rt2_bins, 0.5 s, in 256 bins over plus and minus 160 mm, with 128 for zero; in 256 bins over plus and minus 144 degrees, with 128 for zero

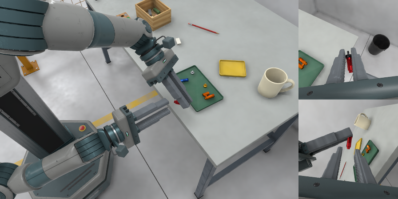R 551 408 154, 16 98 -9, 26 -13 -96, 30. L 591 464 168, 69 9 -72, 34 -92 21, 15. Camera 845 144 771, -47 33 -82, 67 74 -8

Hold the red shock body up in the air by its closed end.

0 132 149 127 128 128 128 213 128 128 128 128 128 128 255
